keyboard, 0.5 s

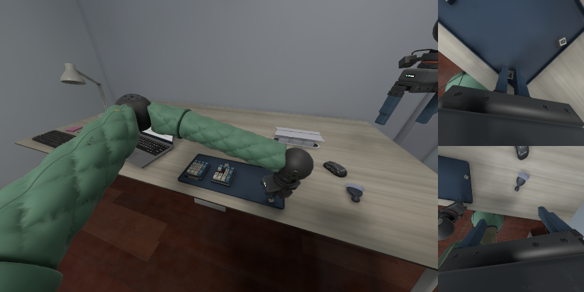R 497 148 374, 0 100 0, 100 0 6, 110. L 195 452 375, -6 96 28, 98 0 21, 13. Camera 1239, 0 53 85, 100 1 0

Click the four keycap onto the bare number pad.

L> a87 r29 w67 e15 x13
